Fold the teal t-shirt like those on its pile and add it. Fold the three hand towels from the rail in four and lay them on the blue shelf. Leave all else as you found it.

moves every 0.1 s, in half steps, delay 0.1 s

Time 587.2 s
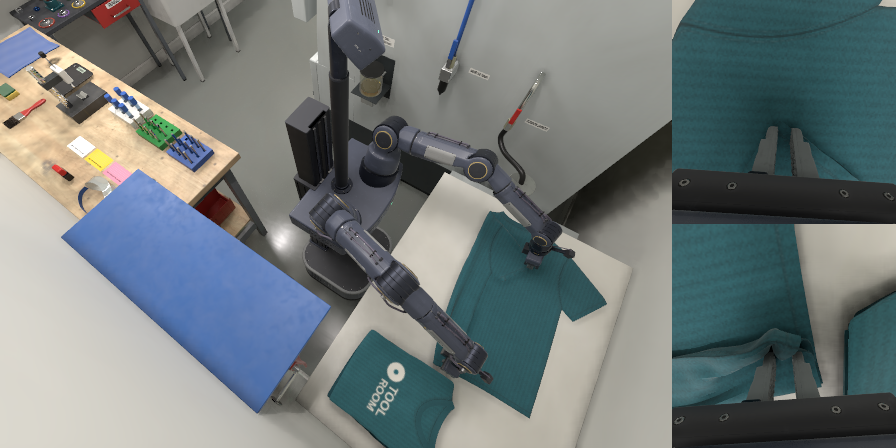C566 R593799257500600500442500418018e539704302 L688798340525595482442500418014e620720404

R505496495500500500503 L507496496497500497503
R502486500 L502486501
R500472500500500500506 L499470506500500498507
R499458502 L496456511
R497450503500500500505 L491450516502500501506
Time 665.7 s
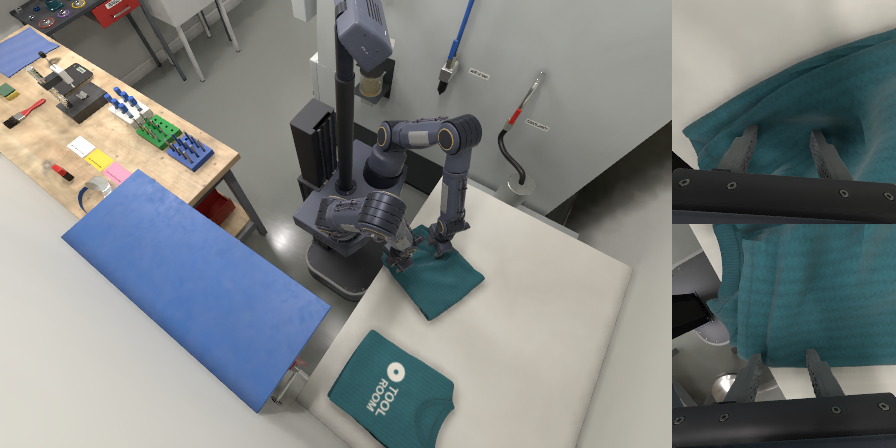C566 R554791341500600500558500418048e527660331 L595798360500600500521500402058e586671397

R547492462
R549494462
R547496462
R545498465500500500504
R545502465
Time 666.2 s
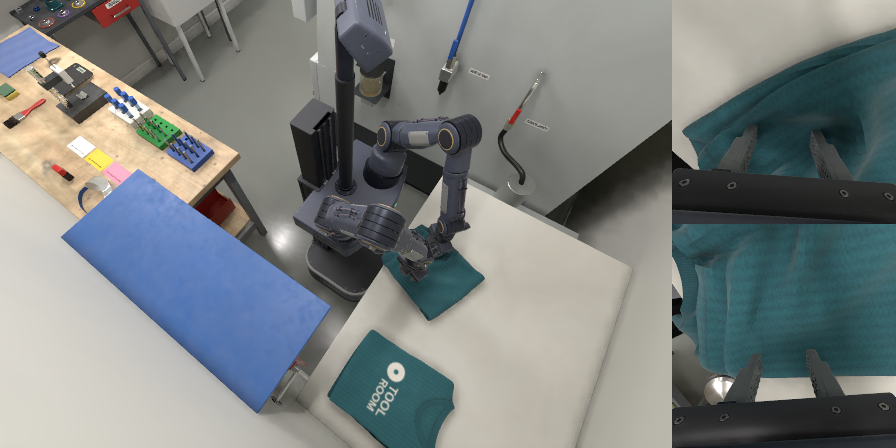C566 R566790331500600500558500418048e526663324 L595798360500600500521500402058e586671397

R547508464500500498505
R544512467
R536514471498500500506
R524516480498500500500
R516520488
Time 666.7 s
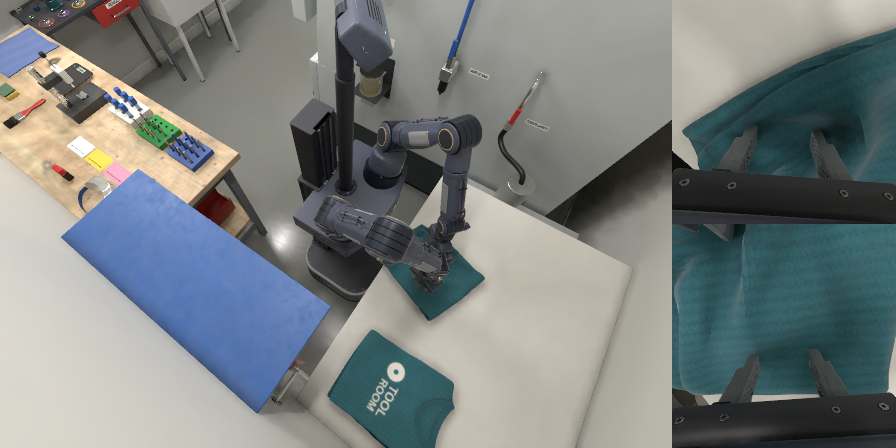C566 R576792322499600500558500419054e531669320 L595798360500600500521500402058e586671397

R509524494
R504528499
R500522500
R500516502
hold
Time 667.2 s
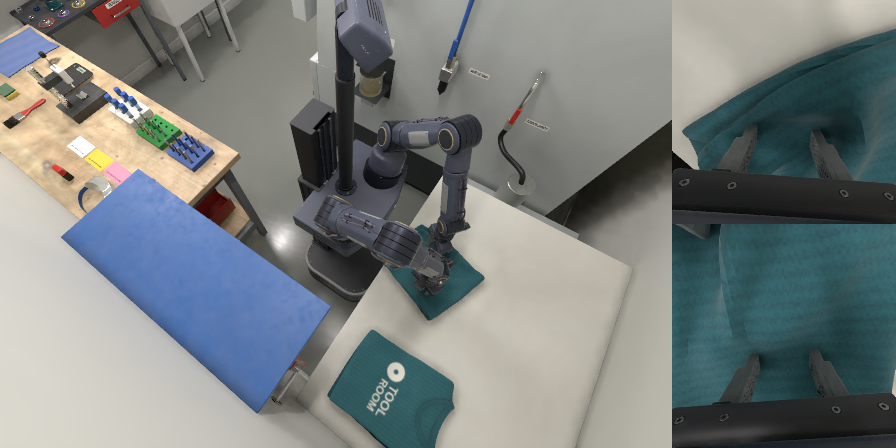C566 R578798321500600500558500418054e536673318 L595798360500600500521500402058e585671397

hold
hold
R500504500
R504504499500498500500
R507504496500494500500
R511504493500492498500
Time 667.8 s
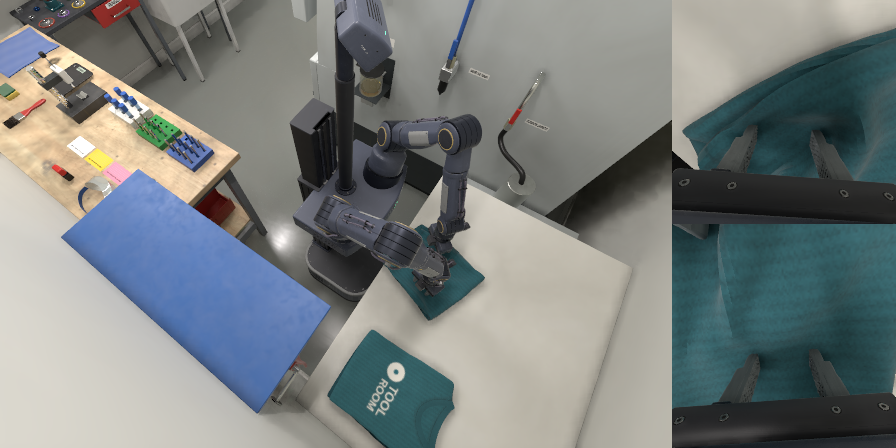C566 R578799321500600500558500419054e537674317 L595798360500600500521500402058e586671397

R513504493500490498500
R515504492498490500500
R515504492498490500500
R515504492498490499500
R515504492500490498500
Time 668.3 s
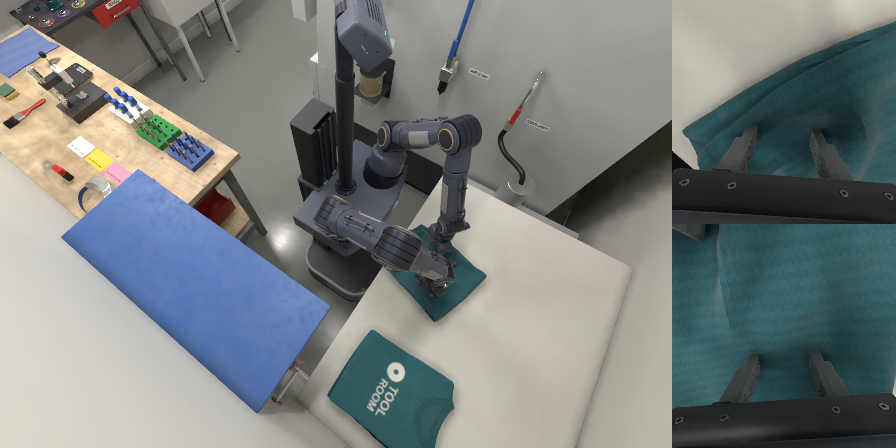C566 R582799319499600500565501424054e537676316 L595798360500600500521500402058e586671397

R515504492500488500500
R515504492500488500500
R515504494498490499500
R517504494498490499500
R518504496498490499500
